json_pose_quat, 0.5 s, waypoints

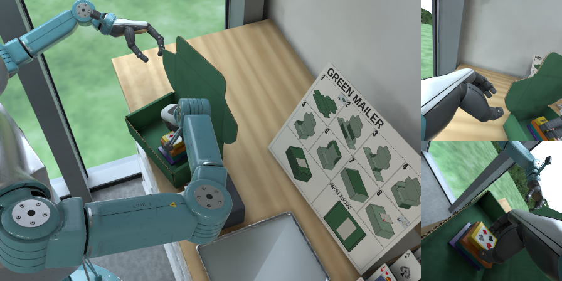R 506 5 884, 18 0 -98, 3 100 0, 40, tips 16 17 124, 21 72 125, 4 73 125. L 579 229 971, -2 -86 -50, -100 3 0, 34, tips 15 -22 124, 21 -71 125, 4 -72 125. Base. Camera 70 -698 1908, 38 49 -79, 79 -62 -1
{"right": {"position": [0.506, 0.005, 0.884], "rotation": [0.088, 0.013, 0.996, 0.001], "gripper": 0.040, "thumb": [0.016, 0.017, 0.124], "index": [0.021, 0.072, 0.125], "middle": [0.004, 0.073, 0.125]}, "left": {"position": [0.579, 0.229, 0.971], "rotation": [0.356, 0.604, -0.622, 0.349], "gripper": 0.034, "thumb": [0.015, -0.022, 0.124], "index": [0.021, -0.071, 0.125], "middle": [0.004, -0.072, 0.125]}, "base": [0.000, 0.000, 0.000]}

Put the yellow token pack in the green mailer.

{"right": {"position": [0.505, 0.004, 0.878], "rotation": [0.086, 0.013, 0.996, -0.001], "gripper": 0.025, "thumb": [0.017, 0.033, 0.122], "index": [0.021, 0.063, 0.123], "middle": [0.004, 0.068, 0.123]}, "left": {"position": [0.580, 0.202, 0.970], "rotation": [0.357, 0.604, -0.621, 0.349], "gripper": 0.035}}
